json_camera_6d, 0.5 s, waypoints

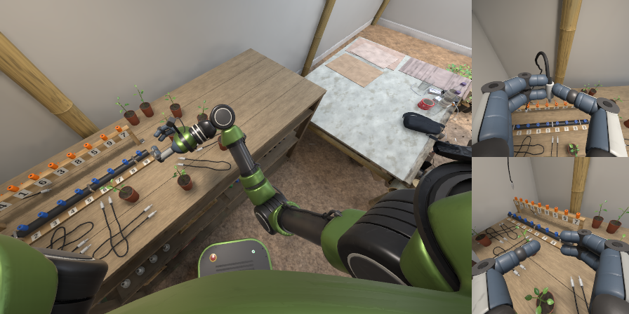R -262 -46 581, -94 5 33, 13 -85 51, 27, tips 0 -23 129, 12 22 131, -12 22 131. L -590 -91 255, -59 -45 67, 79 -49 36, 5, tips 0 10 127, 12 -11 130, -12 -12 130. Base. Camera 1608, 0 -51 -86
{"right": {"position": [-0.262, -0.046, 0.581], "rotation": [-0.307, -0.521, -0.797, 0.129, -0.852, 0.507], "gripper": 0.027, "thumb": [0.000, -0.023, 0.129], "index": [0.012, 0.022, 0.131], "middle": [-0.012, 0.022, 0.131]}, "left": {"position": [-0.590, -0.091, 0.255], "rotation": [-0.164, -0.744, -0.648, 0.790, -0.492, 0.365], "gripper": 0.005, "thumb": [0.000, 0.010, 0.127], "index": [0.012, -0.011, 0.130], "middle": [-0.012, -0.012, 0.130]}, "base": [0.000, 0.000, 0.000]}

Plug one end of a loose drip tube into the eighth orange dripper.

{"right": {"position": [-0.263, -0.046, 0.580], "rotation": [-0.304, -0.517, -0.800, 0.126, -0.854, 0.504], "gripper": 0.028, "thumb": [0.000, -0.023, 0.130], "index": [0.012, 0.022, 0.131], "middle": [-0.012, 0.022, 0.131]}, "left": {"position": [-0.591, -0.091, 0.255], "rotation": [-0.170, -0.743, -0.648, 0.790, -0.495, 0.361], "gripper": 0.000, "thumb": [0.000, 0.005, 0.124], "index": [0.012, -0.005, 0.127], "middle": [-0.012, -0.005, 0.126]}, "base": [0.048, -0.038, 0.260]}
